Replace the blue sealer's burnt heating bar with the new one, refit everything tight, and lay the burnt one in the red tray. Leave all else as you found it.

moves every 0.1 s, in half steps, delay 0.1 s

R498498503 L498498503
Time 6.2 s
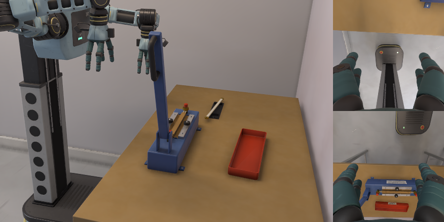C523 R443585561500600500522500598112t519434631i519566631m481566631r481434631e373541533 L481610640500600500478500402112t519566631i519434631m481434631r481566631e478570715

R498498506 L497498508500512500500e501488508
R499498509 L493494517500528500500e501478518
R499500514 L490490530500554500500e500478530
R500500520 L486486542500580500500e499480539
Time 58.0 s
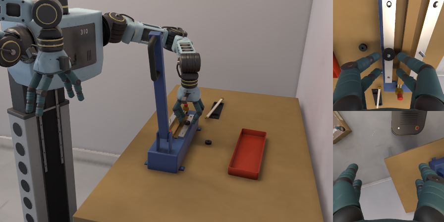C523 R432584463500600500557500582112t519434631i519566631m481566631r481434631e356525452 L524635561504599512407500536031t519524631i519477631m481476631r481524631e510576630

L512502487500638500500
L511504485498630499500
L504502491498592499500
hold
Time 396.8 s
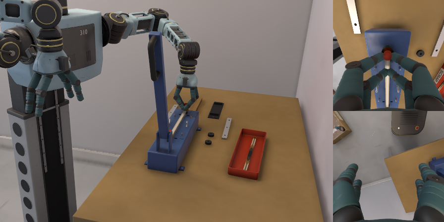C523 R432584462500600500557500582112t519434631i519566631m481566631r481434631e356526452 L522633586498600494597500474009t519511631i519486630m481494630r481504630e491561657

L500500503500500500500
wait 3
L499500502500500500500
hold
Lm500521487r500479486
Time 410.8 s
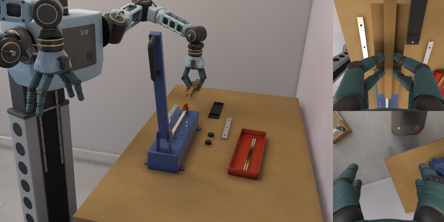C523 R432584463500600500557500582112t519434631i519566631m481566631r481434631e356526452 L531624619501600500597500474012t518515630i519487630m481486630r481514630e473550665

L458500365
L458500365
L456500366
L458500368
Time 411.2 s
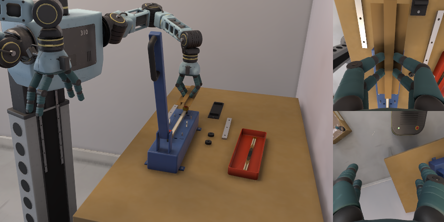C523 R432584463500600500557500582112t519434631i519566631m481566631r481434631e356526452 L525624595500600501597500474012t518515630i519487630m481486630r481514630e485557660

L460502369
L460506372e581560406
L464518387
L470530406
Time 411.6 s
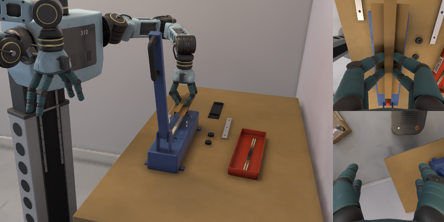C523 R432584463500600500557500582112t519434631i519566631m481566631r481434631e356526452 L518625572500600500597500474012t519515630i519487630m481486630r481514630e501568646

L479536440
L488532469
L494520491
hold
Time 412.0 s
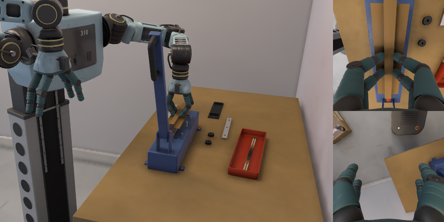C523 R432584462500600500557500583112t519434631i519566631m481566631r481434631e356526452 L514630559500600500597500474012t518515630i519487630m481486630r481514630e508575635

hold
hold
hold
hold
L499500502
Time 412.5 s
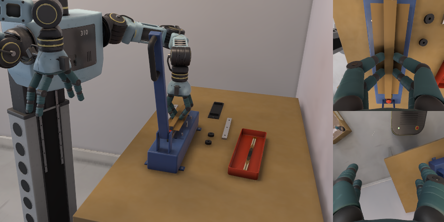C523 R432584463500600500557500582112t519434631i519566631m481566631r481434631e356526452 L514631559500600500597500474012t518515630i519487630m481486630r481514630e508575635

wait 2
L499500504
L501498508
L500500510500498500500
L500504507
L498510503
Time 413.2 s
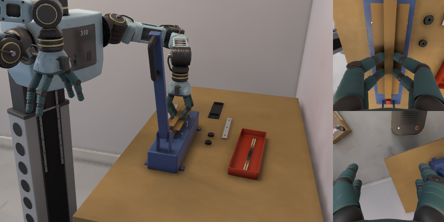C523 R432584463500600500557500582112t519434631i519566631m481566631r481434631e356526452 L514632560500600500597500474012t518515630i519487630m481486630r481514630e507575636

L499512502
L500512500
L500510500
L499510502
